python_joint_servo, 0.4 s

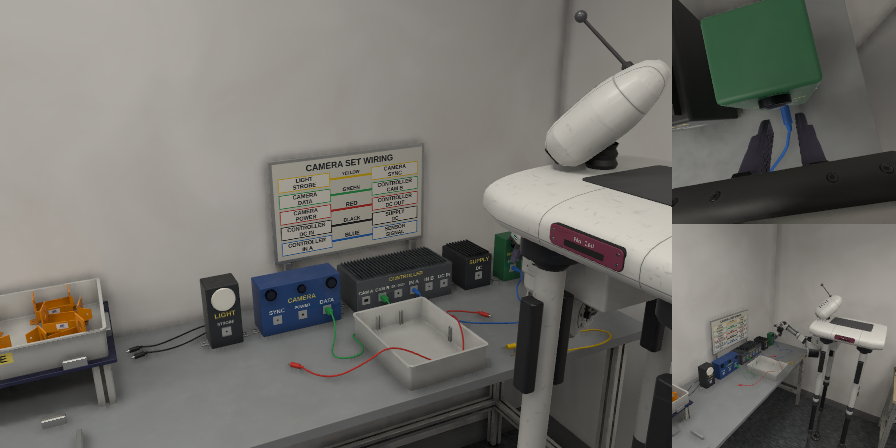R joints 66 74 -60 64 65 -82 -10, 840 -415 90, 44 -2 -90, -2 -100 1, 26. Torso joints 599. Base. Camera -593 829 838, 87 -37 -32, -40 -92 -3
arm.servo_j([1.160, 1.294, -1.052, 1.109, 1.140, -1.434, -0.176])
arm.gripper.move(0.026)
torso.move(0.599)
base.move(0.000, 0.000, 0.000)

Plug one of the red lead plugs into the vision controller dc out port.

arm.servo_j([1.292, 1.268, -1.063, 1.430, 1.073, -1.525, 0.165])
